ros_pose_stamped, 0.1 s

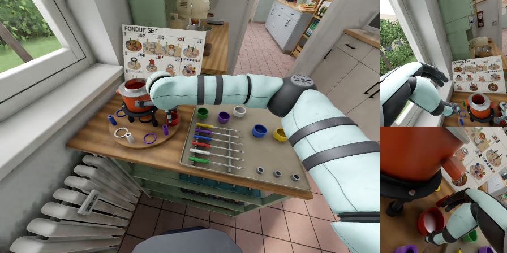R 572 15 66, 1 1 -100, 98 -21 0, 57, tips 13 5 105, 18 75 106, 3 74 105. L 397 226 486, 36 -42 -83, -92 -33 -23, 45, tips 12 -10 104, 20 -67 105, 6 -68 105. Base. Head -6 36. Camera 199 -8 424, 64 -9 -76, -11 -99 3
right_pose: {position: {x: 0.5722, y: 0.0153, z: 0.0660}, orientation: {x: -0.777, y: -0.630, z: -0.007, w: 0.003}}
right_gripper: {position: 0.0572}
right_thumb: {thumb_x: 0.0129, thumb_y: 0.0046, thumb_z: 0.1047}
right_index: {index_x: 0.0181, index_y: 0.0749, index_z: 0.1056}
right_middle: {middle_x: 0.0033, middle_y: 0.0741, middle_z: 0.1053}
left_pose: {position: {x: 0.3966, y: 0.2263, z: 0.4856}, orientation: {x: 0.765, y: -0.577, z: 0.281, w: 0.062}}
left_gripper: {position: 0.0446}
left_thumb: {thumb_x: 0.0121, thumb_y: -0.0104, thumb_z: 0.1044}
left_index: {index_x: 0.0199, index_y: -0.0675, index_z: 0.1054}
left_middle: {middle_x: 0.0056, middle_y: -0.0677, middle_z: 0.1052}
base: {forward: 0.0000, left: 0.0000, turn_left: 0.000}
head: {pan: -0.111, tilt: 0.634}

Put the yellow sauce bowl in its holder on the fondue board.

right_pose: {position: {x: 0.5657, y: -0.0076, z: 0.0945}, orientation: {x: -0.785, y: -0.619, z: -0.005, w: 0.004}}
right_gripper: {position: 0.0635}
right_thumb: {thumb_x: 0.0130, thumb_y: 0.0005, thumb_z: 0.1045}
right_index: {index_x: 0.0181, index_y: 0.0776, index_z: 0.1055}
right_middle: {middle_x: 0.0033, middle_y: 0.0772, middle_z: 0.1053}
left_pose: {position: {x: 0.3961, y: 0.2265, z: 0.4857}, orientation: {x: 0.765, y: -0.577, z: 0.280, w: 0.061}}
left_gripper: {position: 0.0449}
left_thumb: {thumb_x: 0.0122, thumb_y: -0.0105, thumb_z: 0.1045}
left_index: {index_x: 0.0196, index_y: -0.0675, index_z: 0.1054}
